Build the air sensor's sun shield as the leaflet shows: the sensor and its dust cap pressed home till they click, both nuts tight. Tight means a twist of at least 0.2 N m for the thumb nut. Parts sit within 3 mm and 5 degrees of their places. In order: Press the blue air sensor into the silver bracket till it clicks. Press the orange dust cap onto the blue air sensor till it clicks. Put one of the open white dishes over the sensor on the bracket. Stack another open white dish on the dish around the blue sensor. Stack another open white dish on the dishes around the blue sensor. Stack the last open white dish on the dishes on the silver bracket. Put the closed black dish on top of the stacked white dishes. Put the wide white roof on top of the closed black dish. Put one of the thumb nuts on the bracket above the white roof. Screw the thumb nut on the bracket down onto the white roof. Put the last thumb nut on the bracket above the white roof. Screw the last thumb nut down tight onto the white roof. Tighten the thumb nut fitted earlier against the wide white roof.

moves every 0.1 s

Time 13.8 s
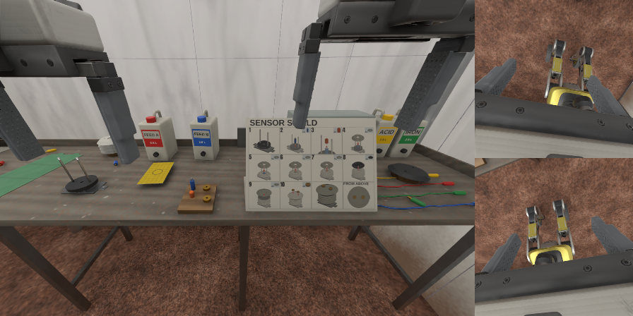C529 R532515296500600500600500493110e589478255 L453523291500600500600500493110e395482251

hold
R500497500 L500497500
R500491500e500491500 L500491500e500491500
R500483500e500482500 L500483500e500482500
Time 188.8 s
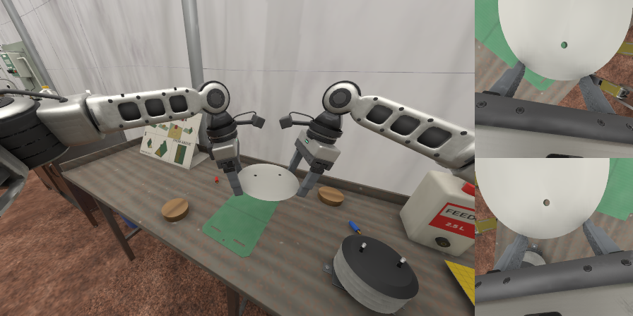C529 R537566334474597501503500600085e600534285 L500565335526597499497500400084e422519303

B500501496
B499500493
B499500491
B499500489
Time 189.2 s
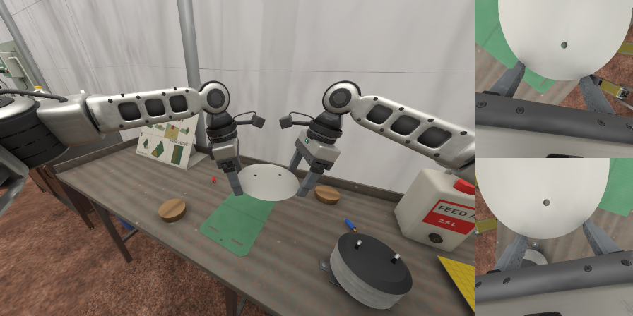C529 R537566334474596501503500600085e599534286 L500565335526597499497500400084e421520303

B499500487
B498500485
B498500484
B498500483
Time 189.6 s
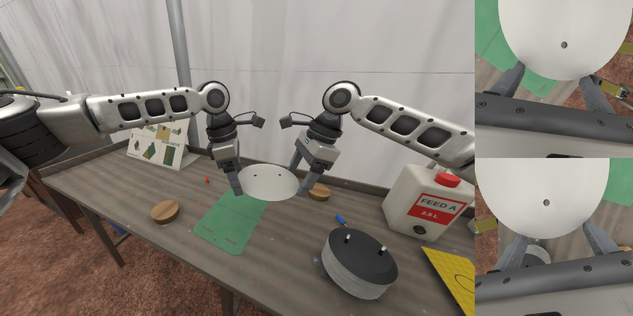C529 R537566334474597501503500600085e599534286 L500565335526597499497500400084e421520303

B498500483
B498500483
B499500484
B499500485
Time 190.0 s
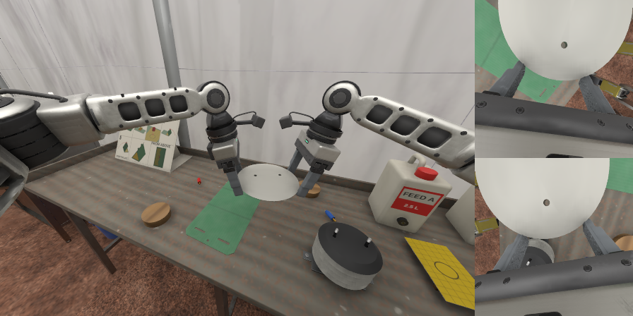C529 R537566334474596501503500600085e599534286 L500565335526597499497500400084e421520303

B499500487
B499500489
B499500491
B499500493
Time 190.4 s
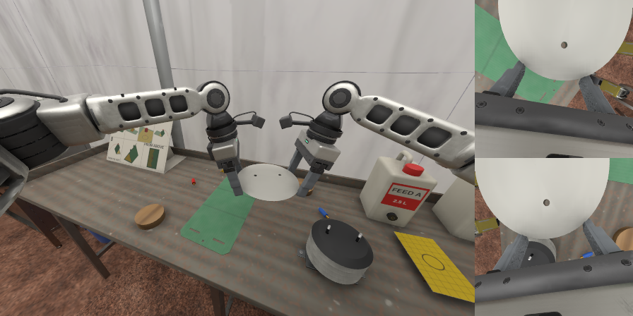C529 R537566334474596501503500600085e599534285 L500565335526597499497500400084e422519303

hold
B500500498
B500500498
B499500496
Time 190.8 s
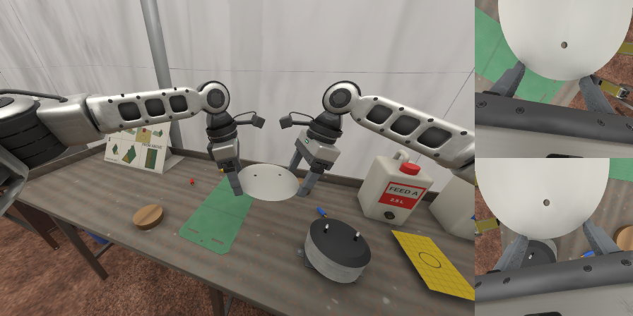C529 R537566334474597501503500600085e600534285 L500565335526597499497500400084e422519303

B499500493
B499500490
B499500488
B499500487
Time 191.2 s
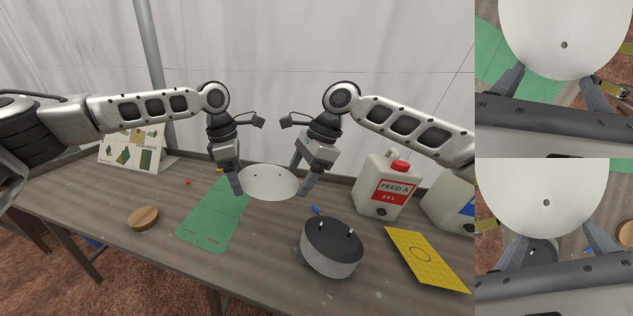C529 R537566334474597501503500600085e599534286 L500565335526597499497500400084e421519303

B498500485
B498500484
B498500483
B499500483
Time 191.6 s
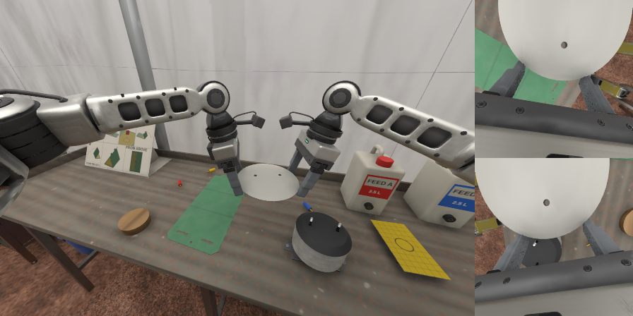C529 R537566334474597501503500600085e599534286 L500565335526597499497500400084e421519303

B498500484
B498500485
B498500485
B499500487
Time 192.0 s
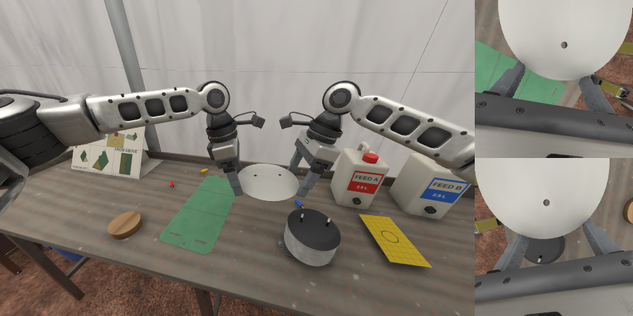C529 R537566334474597501503500600085e599534286 L500565335526597499497500400084e421520303

B499500489
B499500491
B500500493
hold
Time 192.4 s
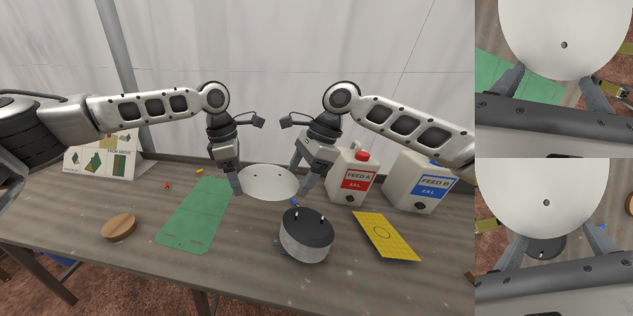C529 R537566334474596501503500600085e599534285 L500565335526597499497500400084e422520304

B500500499
B499500498
B499500495
B499500493
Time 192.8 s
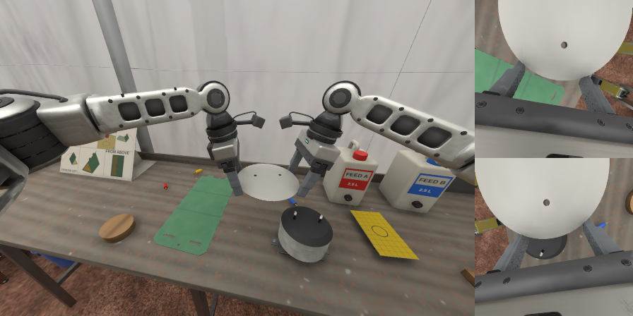C529 R537566334474597501503500600085e599534285 L500565335526597499497500400084e422520303

B499500490
B499500488
B499500486
B498500485
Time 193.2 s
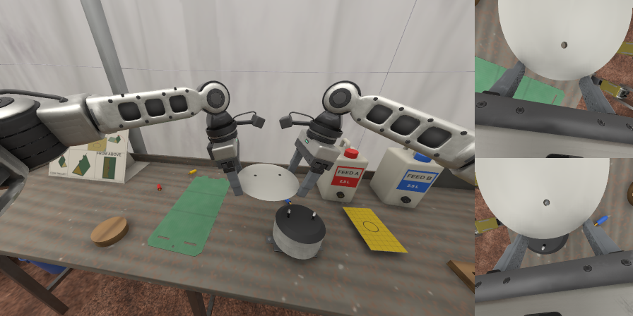C529 R537566334474597501503500600085e599534286 L500565335526597499497500400084e421519303

B498500484
B498500483
B499500483
B499500484
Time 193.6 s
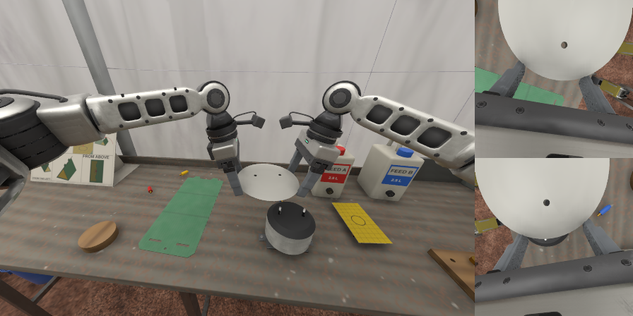C529 R537566334474596501503500600085e599534286 L500565335526597499497500400084e421519303

B498500485
B498500485
B499500487
B499500489
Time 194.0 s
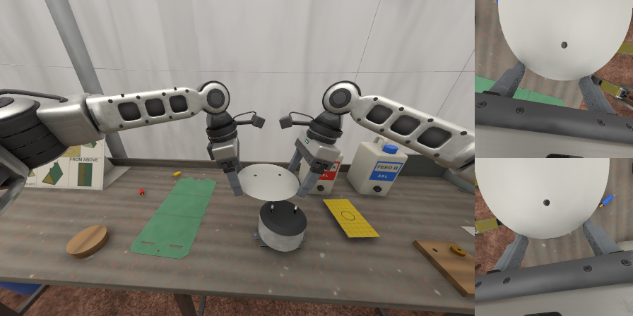C529 R537566334474596501503500600085e599534286 L500565335526597499497500400084e421520303

B499500492
B499500494
hold
B500500498
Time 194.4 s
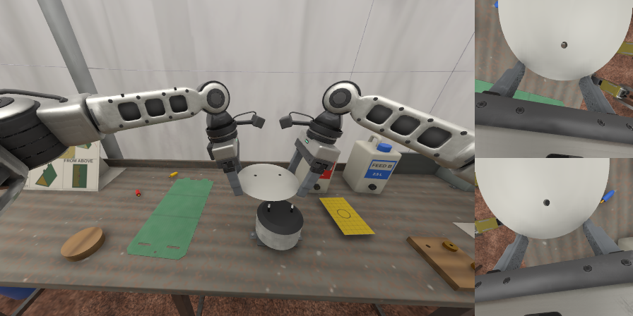C529 R537566334474596501503500600085e600534285 L500565335526597499497500400084e422519304

B500500497
B499500494
B499500490
B499500487
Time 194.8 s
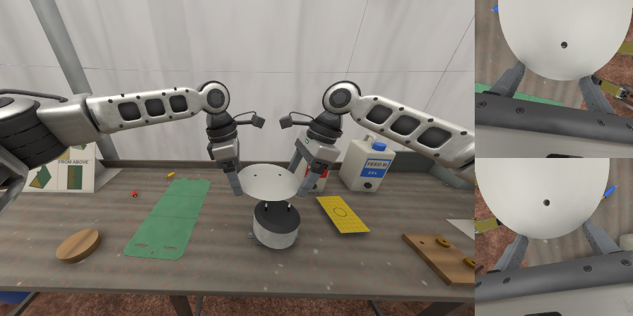C529 R537566334474597501503500600085e599534286 L500565335526597499497500400084e421520303

B499500485
B498500485
B498500484
B498500484
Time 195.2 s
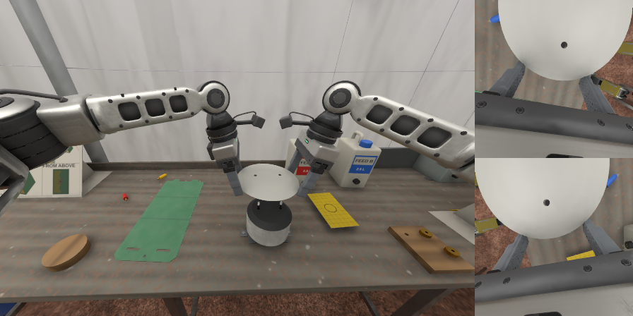C529 R537566334474597501503500600085e599534286 L500565335526597499497500400084e421520303

B499500485
B499500488
B499500490
B499500493
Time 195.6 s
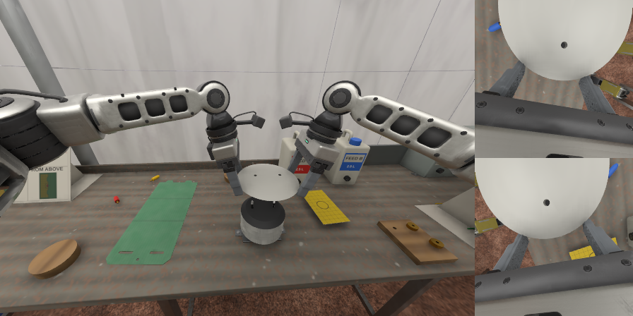C529 R537566334474597501503500600085e599534285 L500565335526597499497500400084e422519303

hold
hold
hold
hold
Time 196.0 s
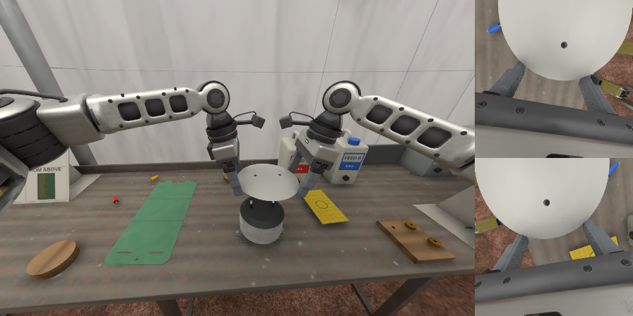C529 R537566334474597501503500600085e600534285 L500565335526597499497500400084e422519304

R493510499500498501500 L504510498
R492522500 L502522498500499498500
R491529501500497502500 L501529498500498498500
R491529501 L502528498
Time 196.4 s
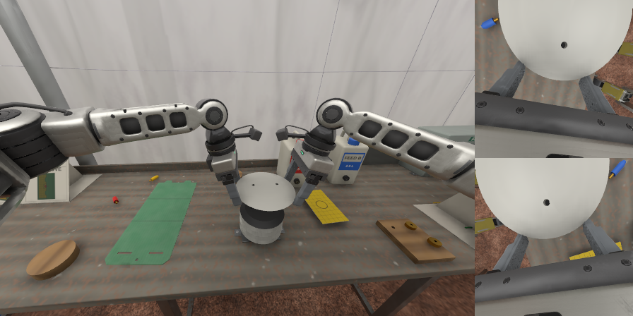C529 R536575335474596500501500600085e600538285 L499575335526596499500500400084e420523304

R492525500 L503524498501499499500
R493519499500498501500 L503519498
R494513499 L504513498
R494509499 L504509499
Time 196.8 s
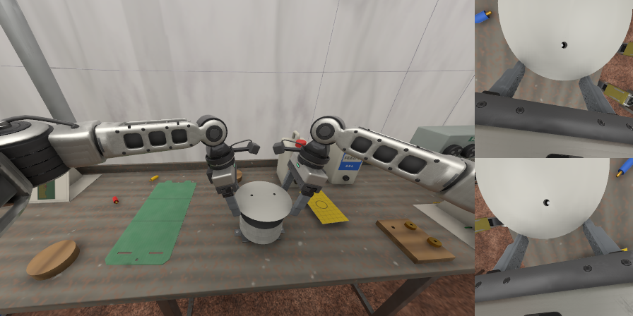C529 R535583335474597500500500600085e600542285 L499582335526597500501500400084e419528304

R495507499 L505506499
R495506499 L505506499e503499501
R495504499 Le501498500
hold
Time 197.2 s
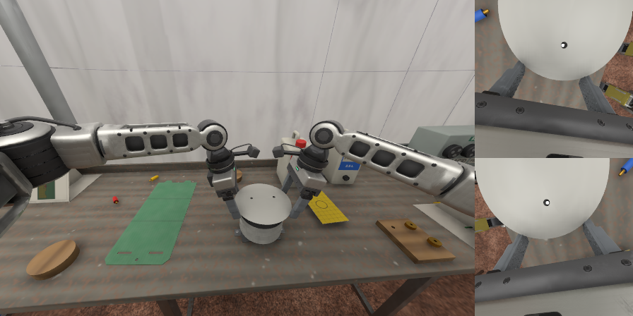C529 R535585335474597500500500600085e600544285 L499585335526597500501500400084e419528304

hold
L505499499
R495500499 L505500499
R495506499 L505506499
R495511499 L505511499
R495512499 L505512499
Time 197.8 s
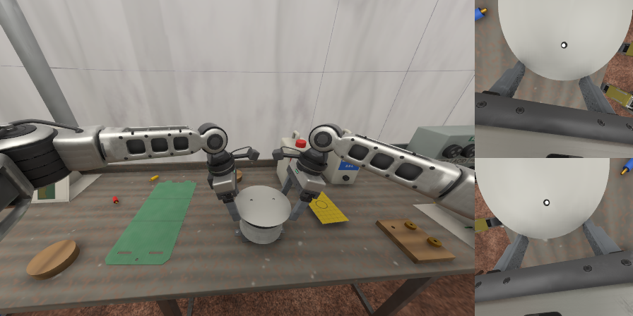C529 R535587335474597500500500600085e600545284 L499587335526597500501500400084e419529304

R495509499 L504508499
L504504499
R495501499
hold
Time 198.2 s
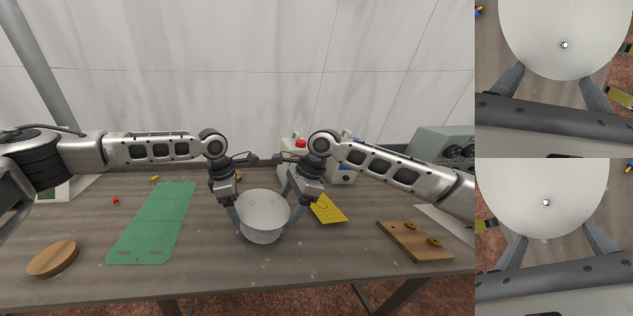C529 R535590335474597500500500600085e600546284 L499590335526597500501500400084e419531305

hold
R495499499500499502525 L505499499500500498526
hold
hold
R499500500500500500500
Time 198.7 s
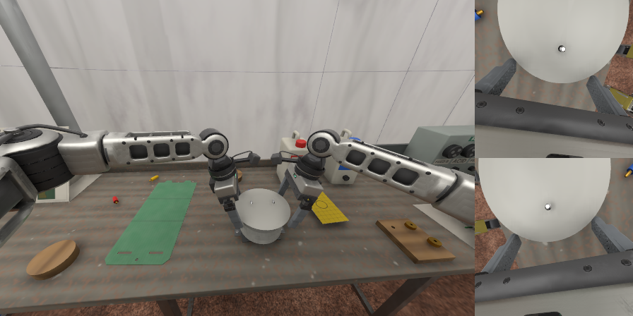C529 R534590335472596500499500600110e600546284 L500590334528596500501500400110e419531305

R501500500 L498500500
R504499500 L497499500
R505491500 L497492500
R503478500e502487500 L498481500
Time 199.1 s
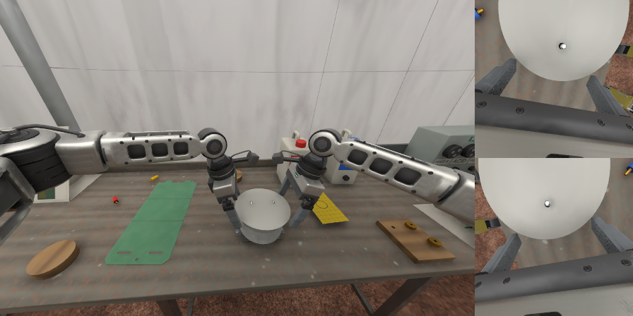C529 R535588334473596500499500600110e600546284 L499588334528596500501500400110e418530304

R508470499500503500460 L495471498500499501500
R522470497499507498460 L487464494500496502500
R537481496498511497460 L476470487499492504500
R548496495498513497464 L465483481498487506500e473483484
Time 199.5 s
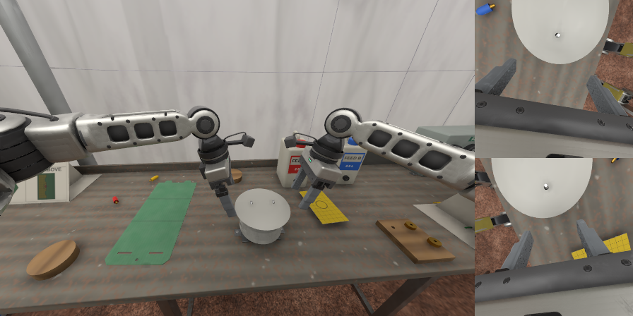C529 R544577334475597501509501600068e605540281 L493575332525597502507500400110e414524302

R553508493498515497500 L457493478498485507500
R554511493498516496500 L455496477498484507500
R554511493498516496500 L455498477498484507500
R554511493498515496500e519497473 L457499478498485506500
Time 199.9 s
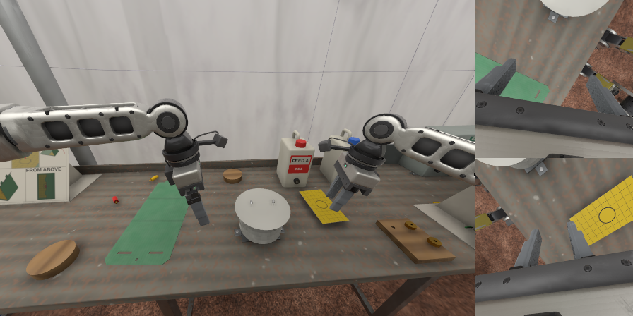C529 R567581331480598504531503595041e615541268 L475573322515599504530499405110e400520293

R554511493497515496500 L464498481498488505500
R554511494498516496500 L473499486499491504500
R555512494498516496500 L484500492499494503500
R555511493498515496500 L493500496
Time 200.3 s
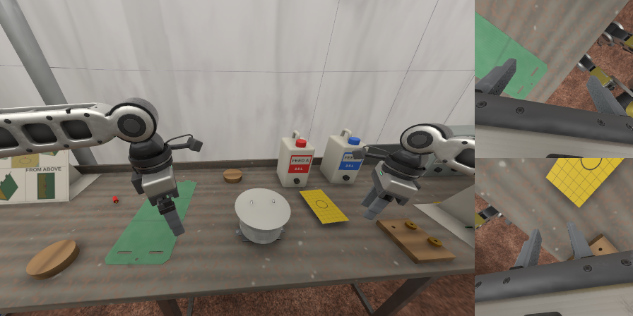C529 R590586327486599504553504585041e621540258 L463572316509600504543500410110e392520286

R554511493497515496500 Le500496499
R554511493498516496500
R554511493498516496500
R554511493498515496500
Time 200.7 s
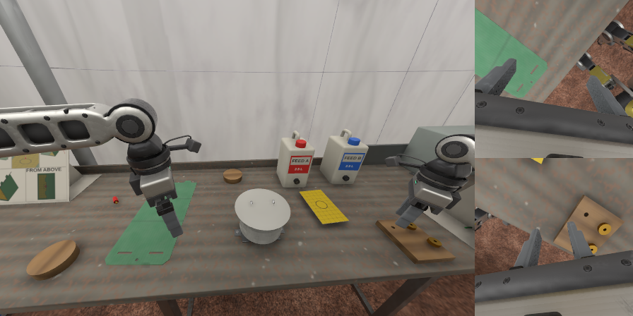C529 R613591324493600503571503570041e624541251 L462572316508600504544500410110e391519285

R553510493498515496500
R552510493498515496500
R544509493498513496500
R533507495498510497500
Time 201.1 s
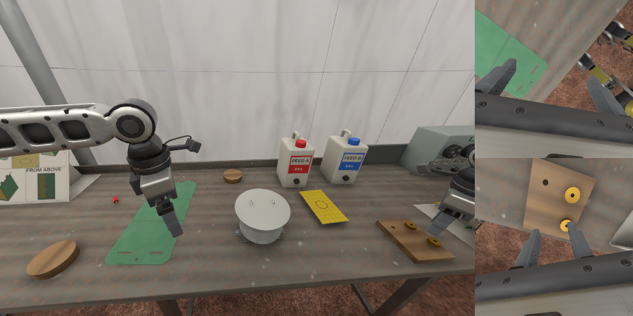C529 R635595321498600501585501553041e624541249 L462572316508600504544500410110e391519285

R520503498499506498500
R508501499
hold
R500500500
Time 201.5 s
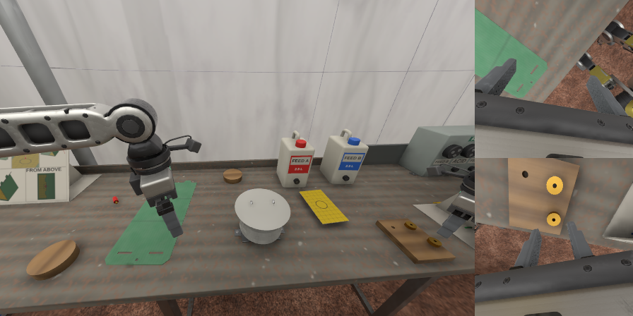C529 R640596320500600500587500549041e624542250 L462572316508600504544500410110e391519285

hold
R500506500
R500516500
R500522500e500501501
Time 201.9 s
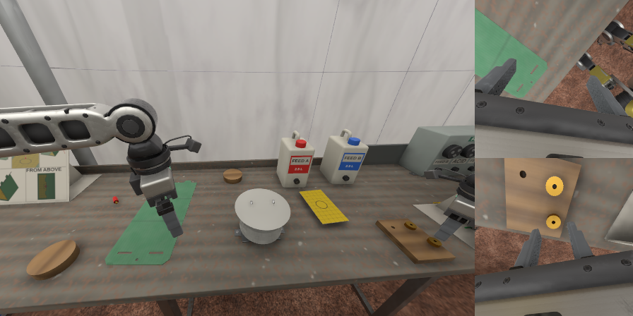C529 R640600320500600500587500549041e624543250 L462572316508600504544500410110e391519285

R500523500e499502500
R500520500
R500519499
R500514500
